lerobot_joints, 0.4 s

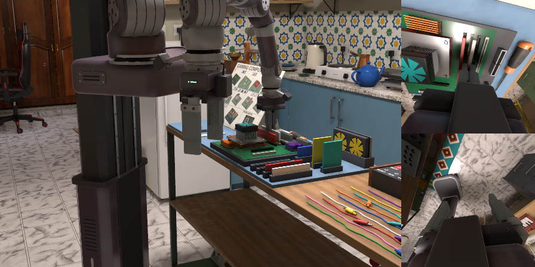R joints 39 -1 53 101 0 27 -39, 291 -378 296, 0 0 -100, 0 -100 0, 94. L joints 78 66 25 64 1 24 56, 151 629 86, 1 1 -100, 71 70 1, 6. Torso joints 914. Base. Camera 608 -1157 512, -37 90 -24, 92 38 -1
{"right_j1.pos": 39.4, "right_j2.pos": -0.7, "right_j3.pos": 53.3, "right_j4.pos": 100.5, "right_j5.pos": 0.0, "right_j6.pos": 27.0, "right_j7.pos": -39.4, "right_grip.pos": 100, "left_j1.pos": 78.5, "left_j2.pos": 66.4, "left_j3.pos": 25.2, "left_j4.pos": 64.2, "left_j5.pos": 0.8, "left_j6.pos": 23.5, "left_j7.pos": 55.5, "left_grip.pos": 6, "t1.pos": 914.3, "forward.pos": 0.0, "left.pos": 0.0, "turn_left.pos": 0.0}

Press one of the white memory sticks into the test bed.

{"right_j1.pos": 39.2, "right_j2.pos": -0.8, "right_j3.pos": 53.2, "right_j4.pos": 100.7, "right_j5.pos": -0.1, "right_j6.pos": 27.0, "right_j7.pos": -39.1, "right_grip.pos": 100, "left_j1.pos": 78.3, "left_j2.pos": 68.0, "left_j3.pos": 24.8, "left_j4.pos": 63.0, "left_j5.pos": -0.5, "left_j6.pos": 23.8, "left_j7.pos": 56.9, "left_grip.pos": 0, "t1.pos": 914.0, "forward.pos": 0.0, "left.pos": 0.0, "turn_left.pos": 0.0}
